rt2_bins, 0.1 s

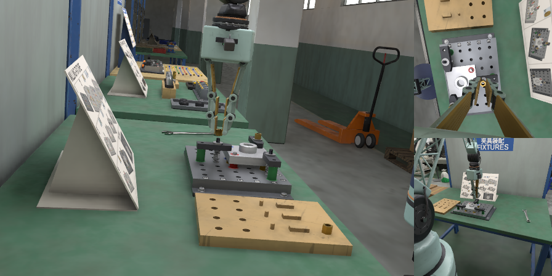R 770 109 120, 0 1 -100, 97 -25 -1, 16. Camera 944 1317 351, -12 -97 -22, -99 10 10

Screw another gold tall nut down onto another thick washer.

0 128 128 128 128 128 128 238
